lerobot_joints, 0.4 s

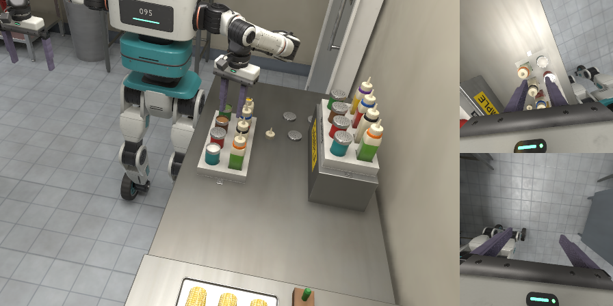R joints 107 76 -89 119 -77 104 -135, 360 -345 1057, 0 0 -100, 0 -100 0, 128. L joints 90 65 -65 96 -87 115 -163, 439 389 1088, 0 -1 -100, -24 -97 0, 47. Torso joints 387. Base. Camera 1431 513 1780, -75 -8 -66, -20 97 11
{"right_j1.pos": 107.3, "right_j2.pos": 75.7, "right_j3.pos": -88.6, "right_j4.pos": 119.2, "right_j5.pos": -77.1, "right_j6.pos": 103.7, "right_j7.pos": -134.9, "right_grip.pos": 100, "left_j1.pos": 89.5, "left_j2.pos": 65.1, "left_j3.pos": -64.6, "left_j4.pos": 95.8, "left_j5.pos": -87.2, "left_j6.pos": 114.7, "left_j7.pos": -162.7, "left_grip.pos": 37, "t1.pos": 387.4, "forward.pos": 0.0, "left.pos": 0.0, "turn_left.pos": 0.0}

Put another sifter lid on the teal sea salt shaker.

{"right_j1.pos": 107.3, "right_j2.pos": 75.7, "right_j3.pos": -88.6, "right_j4.pos": 119.2, "right_j5.pos": -77.1, "right_j6.pos": 103.7, "right_j7.pos": -134.9, "right_grip.pos": 100, "left_j1.pos": 89.5, "left_j2.pos": 65.1, "left_j3.pos": -64.6, "left_j4.pos": 95.8, "left_j5.pos": -87.2, "left_j6.pos": 114.7, "left_j7.pos": -162.7, "left_grip.pos": 37, "t1.pos": 387.4, "forward.pos": -9.8, "left.pos": 0.0, "turn_left.pos": 0.0}
